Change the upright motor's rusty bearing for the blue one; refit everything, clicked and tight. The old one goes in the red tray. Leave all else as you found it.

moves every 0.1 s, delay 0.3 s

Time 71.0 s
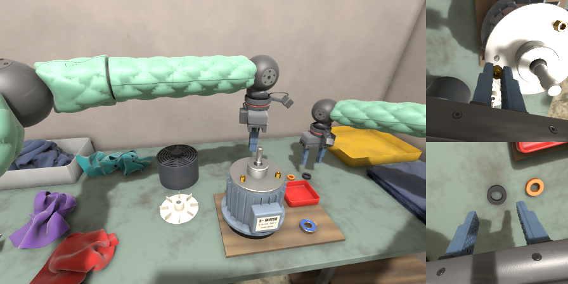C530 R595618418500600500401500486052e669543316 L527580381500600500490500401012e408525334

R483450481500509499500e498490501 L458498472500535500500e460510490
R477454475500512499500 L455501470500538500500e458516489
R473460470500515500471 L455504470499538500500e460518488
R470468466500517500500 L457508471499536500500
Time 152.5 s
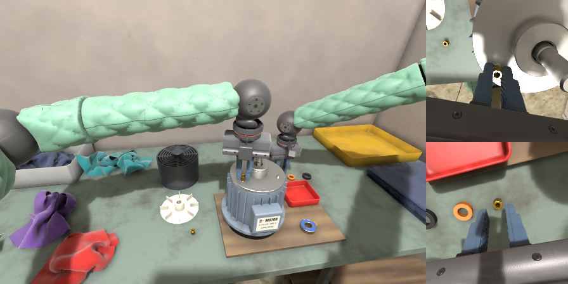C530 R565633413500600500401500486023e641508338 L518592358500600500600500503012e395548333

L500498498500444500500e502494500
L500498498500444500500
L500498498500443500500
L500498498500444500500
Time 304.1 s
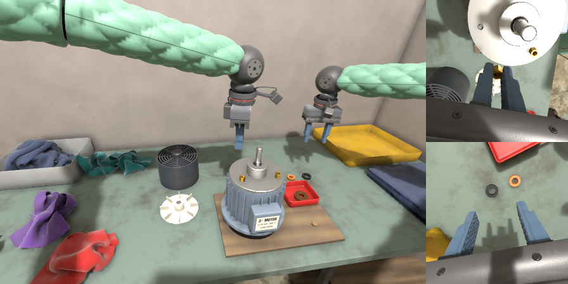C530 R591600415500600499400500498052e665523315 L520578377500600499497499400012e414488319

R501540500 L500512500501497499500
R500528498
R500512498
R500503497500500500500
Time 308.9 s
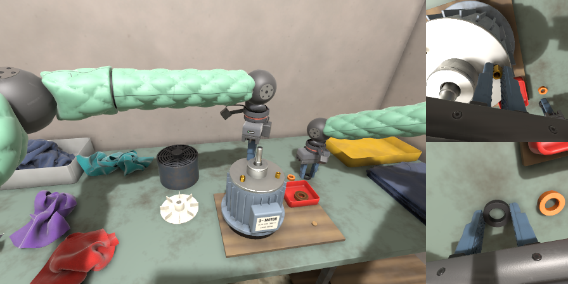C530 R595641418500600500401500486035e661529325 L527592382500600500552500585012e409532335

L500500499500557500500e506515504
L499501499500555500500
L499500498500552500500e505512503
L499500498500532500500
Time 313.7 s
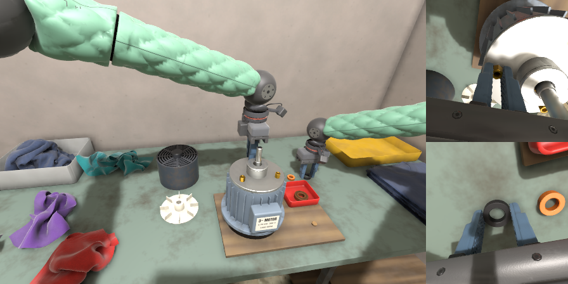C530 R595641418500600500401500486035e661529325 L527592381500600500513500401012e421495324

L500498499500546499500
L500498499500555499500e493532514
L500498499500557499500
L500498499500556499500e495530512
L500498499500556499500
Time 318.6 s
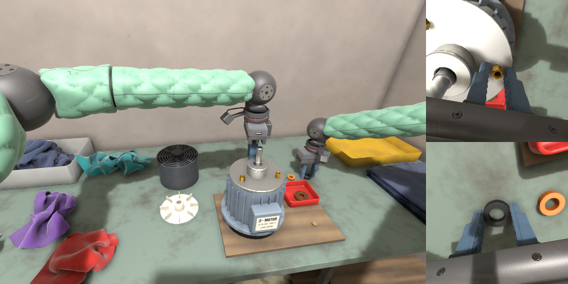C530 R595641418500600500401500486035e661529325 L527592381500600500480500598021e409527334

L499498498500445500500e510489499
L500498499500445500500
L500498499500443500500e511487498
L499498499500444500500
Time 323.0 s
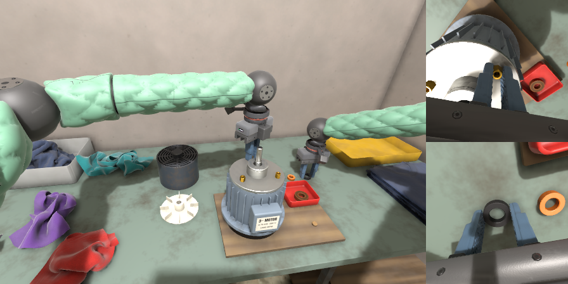C530 R595641418500600500401500486035e661529324 L527592381500600500583500556012e409535335

L500499498499556500500
L500499498500551500510e506511503
L500499498500531500509
L500499498500511500500
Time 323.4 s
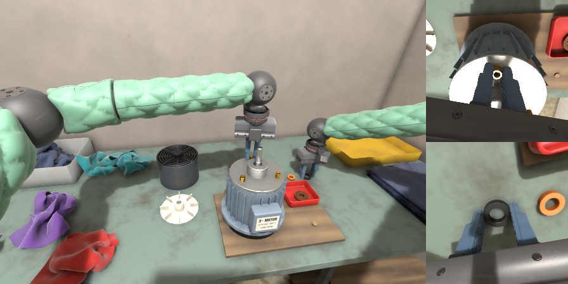C530 R595641418500600500401500486035e661529324 L527592381500600500595500468012e409540336

hold
L499498499
hold
hold
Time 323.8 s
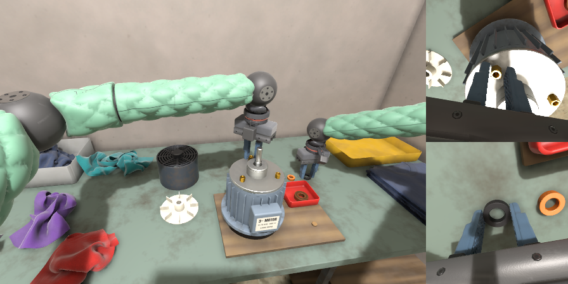C530 R595641418500600500401500486035e661529325 L527593381500600500582500443021e409541337

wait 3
L499498498500478500500
L499498498500455500500e506498501
L500498499500444500500
L500498499500443500500e506493500
L499499498500445500500
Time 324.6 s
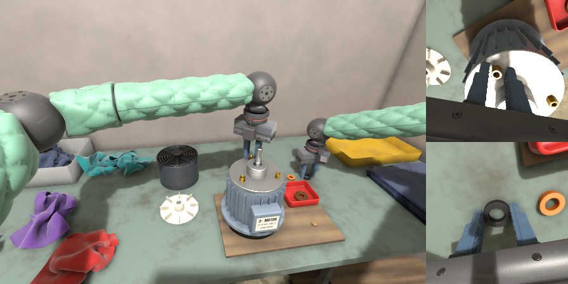C530 R595641418500600500401500486035e661529325 L527593381500600500592500461021e408540336

L499498499500444500500e505494500
L499499499500444500500
L499498499500444500500e506493500
L500499498501445500500
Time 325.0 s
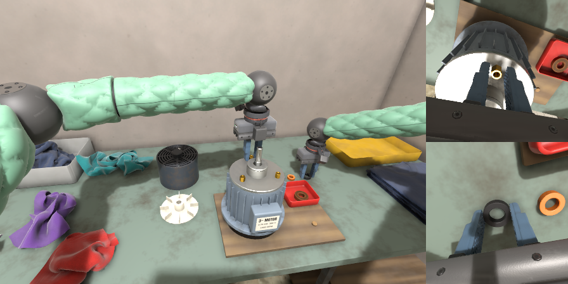C530 R595641418500600500401500486035e661529324 L527592381500600500594500533021e409537336

L500498498501444500500e507492500
L500498498500444500500
L499498499500444500500e508492500
L499498499500445500500
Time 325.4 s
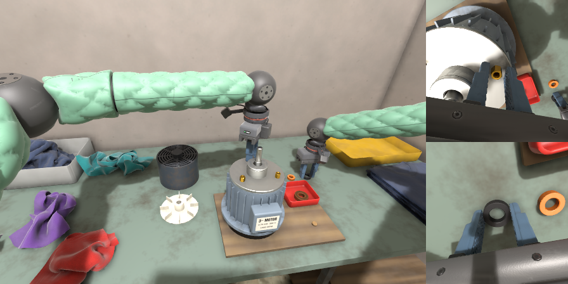C530 R595641418500600500401500486035e661529325 L527593381500600500531500595021e409531335

L499498498500444500500e508490499
L499499498500444499500
L499498499500443500500e509489499
L499498499500444500500
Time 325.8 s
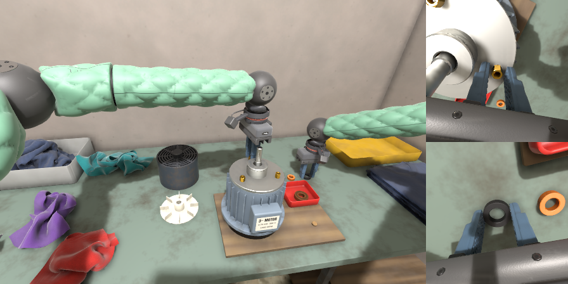C530 R595641418500600500401500486035e661529325 L527593381500600500452500588021e410525334

L500498499500444500500e510486498
L500499498500445500500
L499497499501445500500
L499498498501444500500e511488498
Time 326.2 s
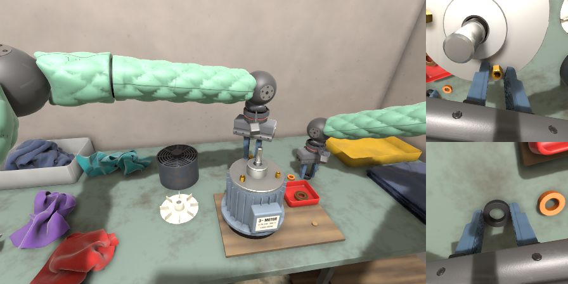C530 R595641418500600500401500486035e661529325 L527592381500600500406500533021e411520333

L499498499500444500500e513485497
L500498498500444499500
L500498498500444500500e514485496
L499499498500450500500
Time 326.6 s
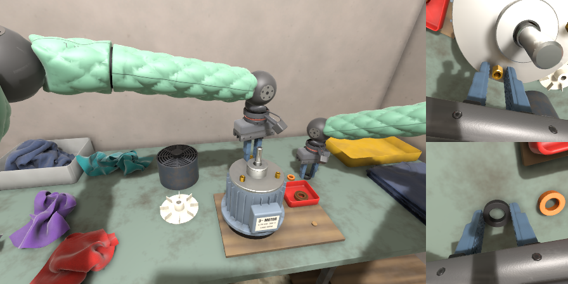C530 R595641418500600500401500486035e661529325 L527593381500600500417500445021e414510330

L500498499500460500500e514489498
L499498499500477500500
L499498499501491500500
hold
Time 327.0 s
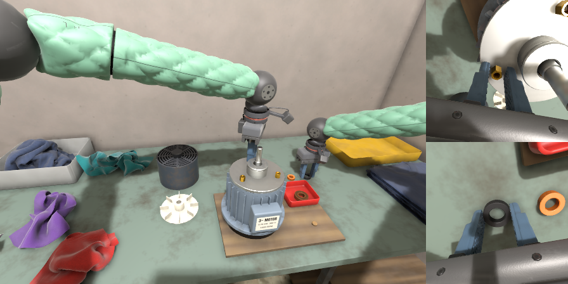C530 R595641418500600500401500486035e661529325 L527593381500600500478500402021e417502327

L499498499500500500479
hold
hold
hold
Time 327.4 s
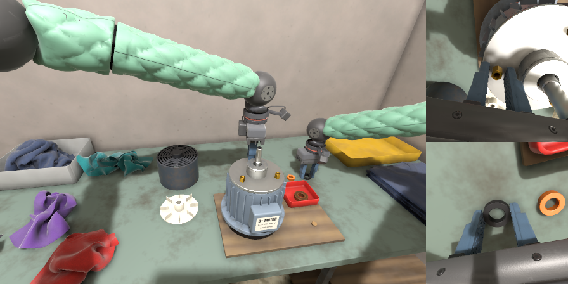C530 R595641418500600500401500486035e660529325 L527593381500600500492500400021e418501326

hold
hold
L499499498500523500500
L499499498500546500500e496527511
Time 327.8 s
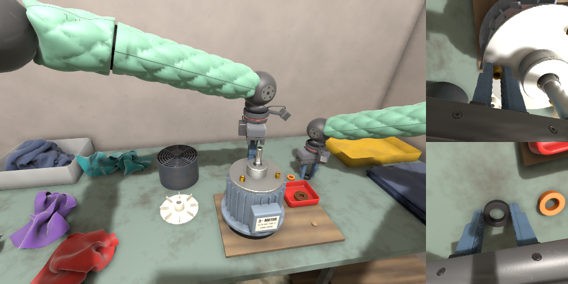C530 R595641418500600500401500486035e661529325 L527593381500600500492500400012e418501327

L499499498500556499500
L499499499500557499500e497529511
L500499499500557500500
L500499499500556500500e500527510
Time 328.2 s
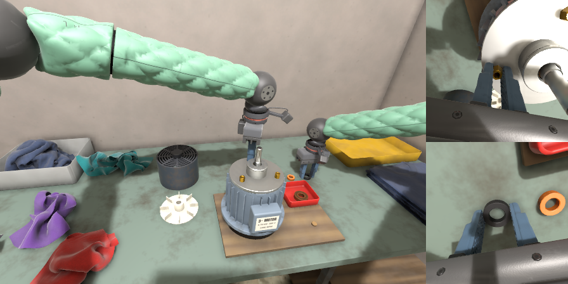C530 R595641418500600500401500486035e660529325 L527593381500600500452500412012e415507329

L500499499500556500500
L500499499500556500500e501526509
L500499499500555500500
L500499499500556500500e502522507
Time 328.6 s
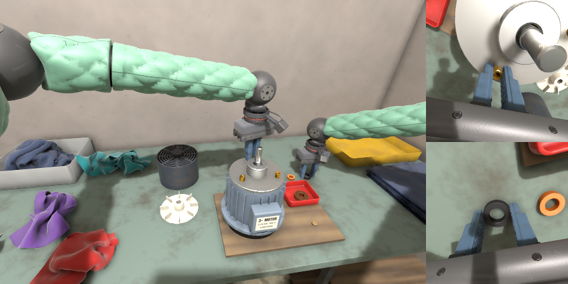C530 R595641418500600500401500486035e661529325 L527593381500600500403500477012e412516332

L500499499500556500500
L500499499500557500500e503521506
L500499499500557500500
L500499499500557500500e503519505
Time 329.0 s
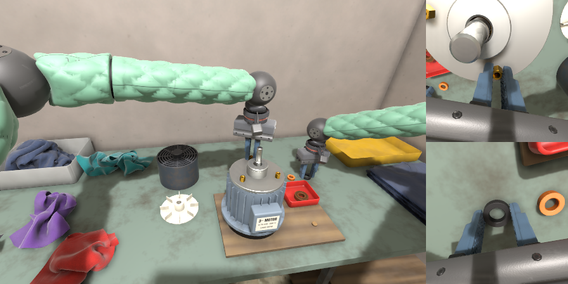C530 R595641418500600500401500486035e661529325 L527593381500600500416500554012e410524333

L500499499500556500500
L500499498500556500500e505517505
L500499498500555500500
L500499498500556500500e505515504
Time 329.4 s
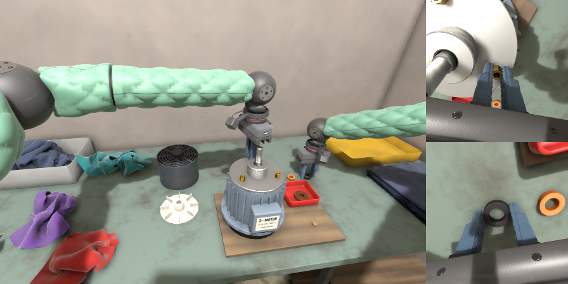C530 R595641418500600500401500486035e661529325 L527593381500600500485500599012e409530335

L500499498500556500500
L500499498500556500500e506515504
L500499498500555500500
L500499498500557500500e507514504
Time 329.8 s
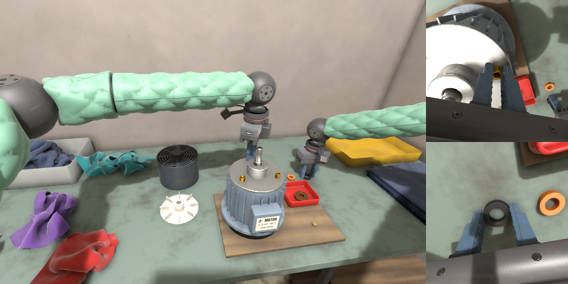C530 R595641418500600500401500486035e661529324 L527593381500600500562500579012e409535335

L500499498500556500500
L500499498500555500500e505514503
L500499498500555500500
L500499498500551500510e507510503
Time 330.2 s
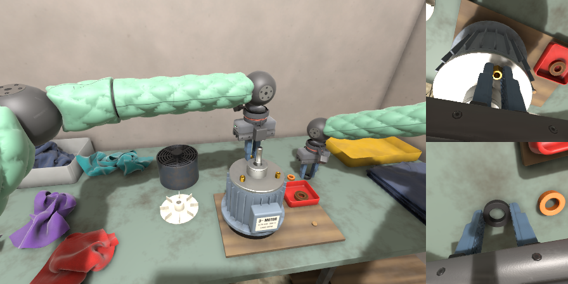C530 R595641418500600500401500486035e661529324 L527593381500600500600500508012e408539336

L500499498500532500509
hold
L499499498500502500500
L499498499
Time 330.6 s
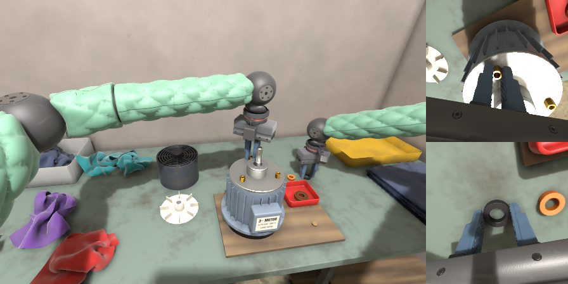C530 R595641418500600500401500486035e661529324 L527593381500600500579500438012e408542337

hold
hold
hold
L499498498500477500500
L499498498500454500500e506497501
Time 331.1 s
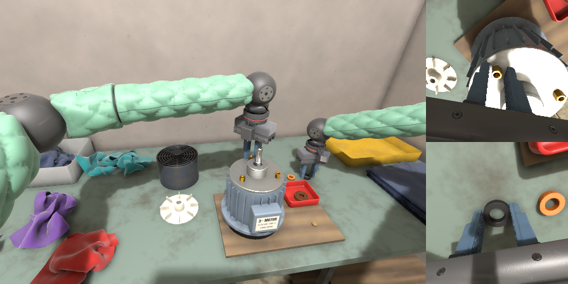C530 R595641418500600500401500486035e661529325 L527593381500600500575500434021e408542337

L499498499500445500500
L500498499500443500500e507496501
L500499498500443500500
L499499498500445500500e505494500
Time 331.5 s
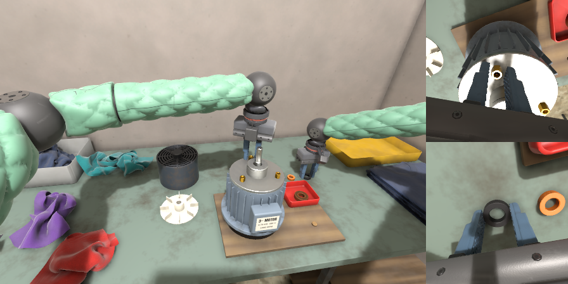C530 R595641418500600500401500486035e661529325 L527593381500600500598500481021e408540336

L499498499500445500500
L499497499500445500500e506492500
L500499498500444500500
L499499498500443500500
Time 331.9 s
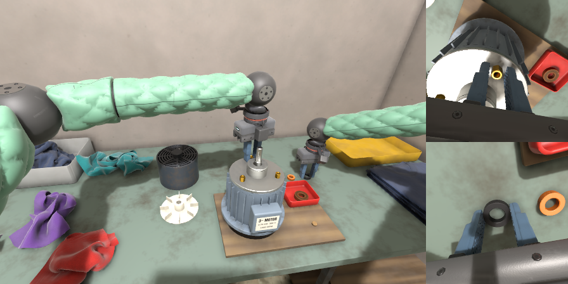C530 R595641418500600500401500486035e661529324 L527593381500600500580500560021e408536336

L500498498500445500500e507493500
L499498499500444500500
L500498499500444500500e509490500
L499498499500444500500
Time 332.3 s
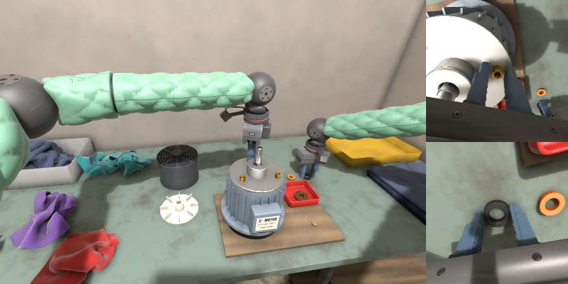C530 R595641418500600500401500486035e661529325 L527593381500600500511500599021e409531335

L499498498500445500500e510490500
L499499498500444500500
L500498498500443500500e510489499
L499499498500444500500
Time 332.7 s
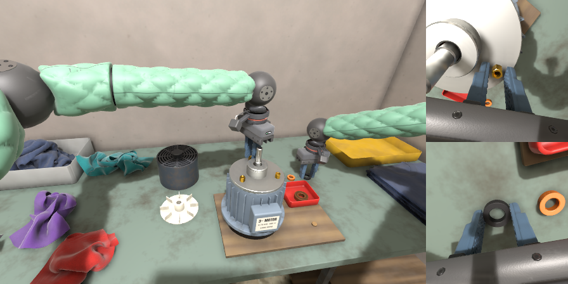C530 R595641418500600500401500486035e661529325 L527593381500600500435500576021e410526334

L499498499500445500500e510489499
L499498499500443500500
L499497499500443500500e511487498
L499498498500444500500
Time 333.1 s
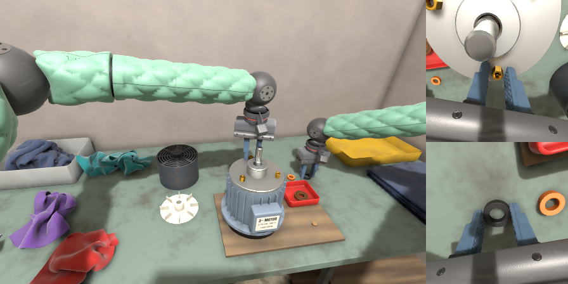C530 R595641418500600500401500486035e661529325 L527593381500600500400500504021e411519332

L500498499501445500500e513485497
L500499499501446500500
L500498498500450500500e513486497
L499499498500459500500
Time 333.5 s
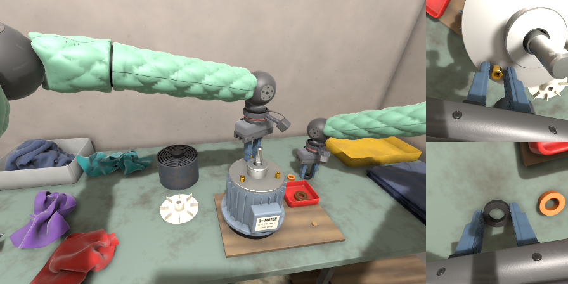C530 R595641418500600500401500486035e661529325 L527593381500600500430500429021e414510330

L499498499500477500500
hold
hold
L499498498501500500479
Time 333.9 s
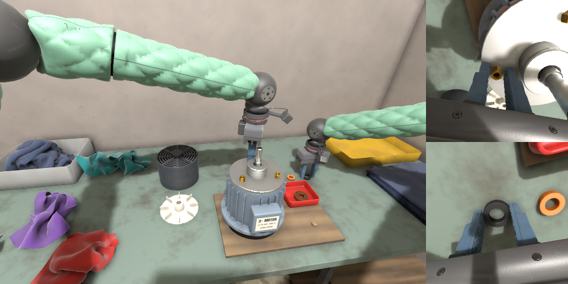C530 R595642418500600500401500486035e660529325 L527593381500600500478500402021e416505328

hold
hold
hold
hold
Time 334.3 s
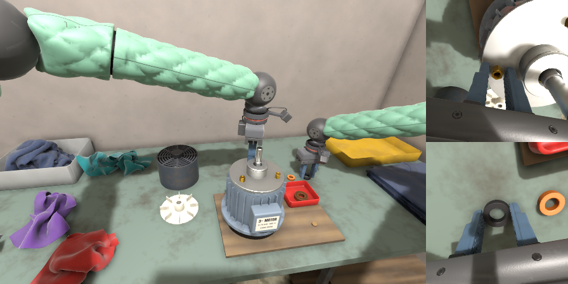C530 R595642418500600500401500486035e661529325 L527593381500600500481500402015e417504327

hold
L500499498500523499500e502516507
L500499498499546500500
L500499498499556500500e496530511
L500499498499556499500
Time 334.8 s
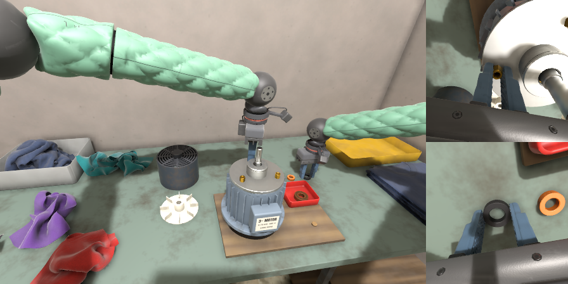C530 R595641418500600500401500486035e661529325 L527593381500600501470500405012e416505328

L500499498500556499500e498528510
L500499498500556500500
L500499498500557500500e501526509
L500499498500555500500
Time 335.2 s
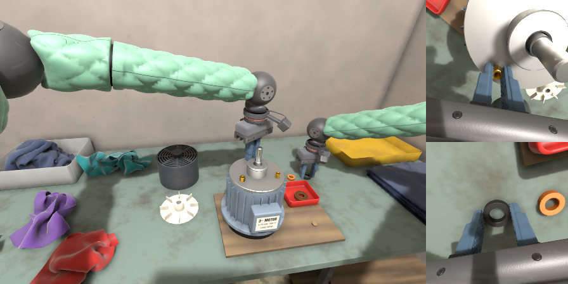C530 R595641418500600500401500486035e661529324 L527593381500600500410500457012e413514331

L500499498499555500500e502523507
L500499498499556500500
L500499498500555500500e502522506
L500499498500556500500
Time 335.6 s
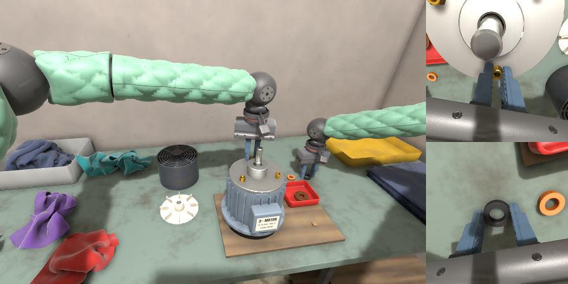C530 R595641418500600500401500486035e661529324 L527593381500600500407500538012e411522333

L500499498500557500500e504520506
L500499498500556500500
L500499498499556500500e506517505
L500499498499555500500
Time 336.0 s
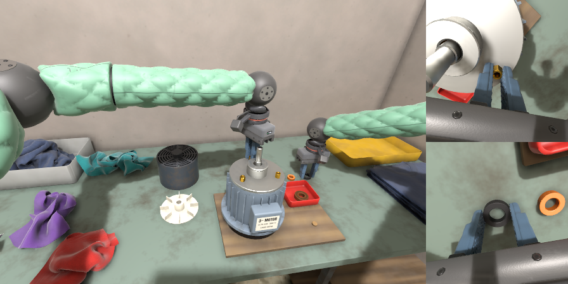C530 R595641418500600500401500486035e661529324 L527593381500600500465499594012e409528334

L500499498500556500500e505516504
L500499498500555500500
L500499498500556500500e505516504
L500499498500556500500
